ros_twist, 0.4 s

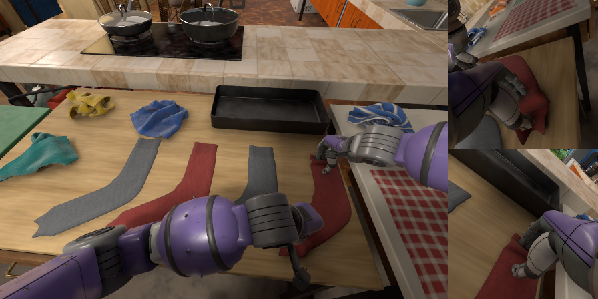R 540 -306 816, 1 0 -100, 100 -8 1, 40, tips 15 19 124, 21 73 125, 4 73 125, -12 72 122. L 319 -169 816, 0 -1 -100, -48 88 0, 41, tips 15 -18 124, 21 -74 126, 4 -73 125, -12 -72 122. Base. Head 0 49. Camera 166 0 1304, 66 0 -75, 0 -100 0

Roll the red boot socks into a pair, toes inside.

right_twist: {linear: {x: -0.014, y: 0.002, z: 0.000}, angular: {x: 0.00, y: 0.00, z: 0.00}}
right_gripper: {position: 0.026}
right_thumb: {thumb_x: 0.000, thumb_y: 0.010, thumb_z: 0.000}
right_index: {index_x: 0.000, index_y: -0.014, index_z: 0.000}
right_middle: {middle_x: 0.000, middle_y: -0.015, middle_z: 0.000}
right_ring: {ring_x: 0.000, ring_y: -0.016, ring_z: 0.000}
left_twist: {linear: {x: 0.006, y: -0.012, z: 0.000}, angular: {x: 0.00, y: 0.00, z: 0.00}}
left_gripper: {position: 0.027}
left_thumb: {thumb_x: 0.000, thumb_y: -0.013, thumb_z: 0.000}
left_index: {index_x: 0.000, index_y: 0.016, index_z: 0.000}
left_middle: {middle_x: 0.000, middle_y: 0.014, middle_z: 0.000}
left_ring: {ring_x: 0.000, ring_y: 0.016, ring_z: 0.000}
cmd_vel: {linear: {x: 0.000, y: 0.000}, angular: {z: 0.000}}
head: {pan: 0.00, tilt: 0.00}
